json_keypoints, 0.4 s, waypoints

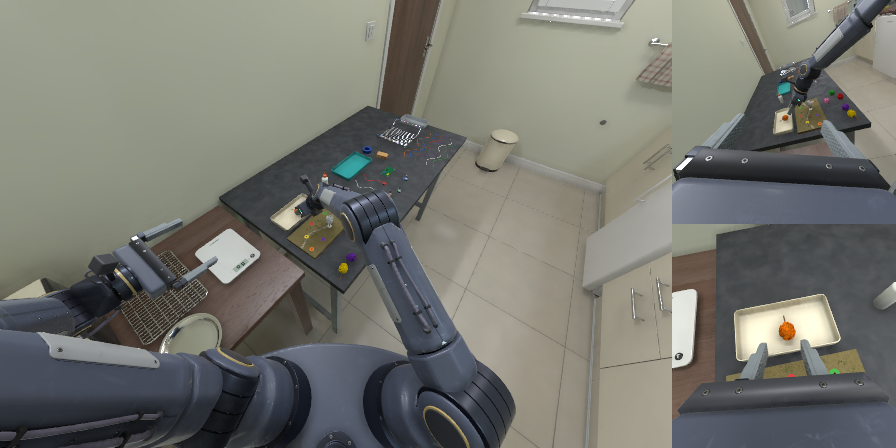R 674 155 78, 45 47 -76, 73 -69 0, 47. L 334 337 318, 83 -50 -24, -55 -71 -43, 110. Camera 49 4 741, 64 2 -77, 3 -100 0
{"right": {"points": [620.7, 98.7, 169.2, 650.0, 178.2, 77.9, 698.4, 132.3, 77.8]}, "left": {"points": [234.0, 397.3, 346.2, 298.0, 290.6, 290.1, 369.7, 383.5, 345.9]}}

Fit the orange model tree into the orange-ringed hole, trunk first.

{"right": {"points": [657.0, 112.5, 132.0, 677.0, 194.7, 40.6, 730.6, 155.0, 41.0]}, "left": {"points": [234.3, 397.4, 346.1, 298.3, 290.8, 289.9, 370.0, 383.6, 345.9]}}
